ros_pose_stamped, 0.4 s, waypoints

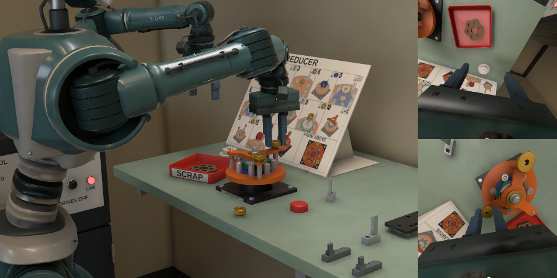R 522 63 112, 1 0 -100, -100 -1 -1, 24. L 442 319 191, 1 0 -100, -34 94 0, 80. Base. Camera -191 -1375 554, 34 90 -26, 93 -36 -4
right_pose: {position: {x: 0.5222, y: 0.0627, z: 0.1116}, orientation: {x: -0.709, y: 0.705, z: -0.005, w: 0.004}}
right_gripper: {position: 0.0244}
left_pose: {position: {x: 0.4418, y: 0.3191, z: 0.1915}, orientation: {x: -0.174, y: 0.985, z: -0.001, w: 0.005}}
left_gripper: {position: 0.0796}
base: {forward: 0.0000, left: 0.0000, turn_left: 0.000}

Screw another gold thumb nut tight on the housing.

right_pose: {position: {x: 0.5214, y: 0.0623, z: 0.1126}, orientation: {x: -0.700, y: 0.714, z: -0.005, w: 0.004}}
right_gripper: {position: 0.0166}
left_pose: {position: {x: 0.4417, y: 0.3191, z: 0.1915}, orientation: {x: -0.174, y: 0.985, z: -0.001, w: 0.006}}
base: {forward: 0.0001, left: 0.0000, turn_left: 0.000}
